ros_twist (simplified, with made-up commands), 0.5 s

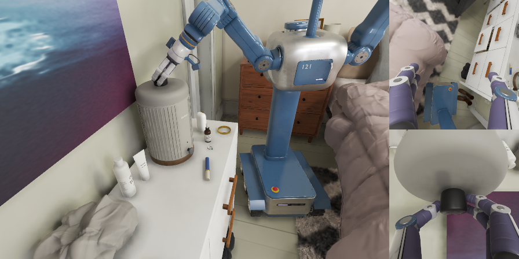R 476 -682 1149, -10 -68 -72, 99 -16 1, 41, tips 0 -31 145, 12 28 146, -12 26 146. L 570 195 1121, 37 -31 -87, 2 -94 35, 126, tips 0 75 145, 12 -74 147, -12 -74 147. Camera 1166 -520 1368, -84 -7 -54, -4 100 -7

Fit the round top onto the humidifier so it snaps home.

right_twist: {linear: {x: 0.000, y: 0.000, z: 0.000}, angular: {x: 0.00, y: 0.00, z: 0.00}}
right_gripper: {position: 0.057}
right_thumb: {thumb_x: 0.000, thumb_y: -0.067, thumb_z: 0.016}
right_index: {index_x: 0.000, index_y: 0.061, index_z: 0.011}
right_middle: {middle_x: 0.000, middle_y: 0.063, middle_z: 0.011}
left_twist: {linear: {x: -0.001, y: 0.001, z: 0.000}, angular: {x: 0.00, y: 0.00, z: 0.00}}
left_gripper: {position: 0.126}
left_thumb: {thumb_x: 0.000, thumb_y: 0.000, thumb_z: 0.000}
left_index: {index_x: 0.000, index_y: 0.000, index_z: 0.000}
left_middle: {middle_x: 0.000, middle_y: 0.000, middle_z: 0.000}
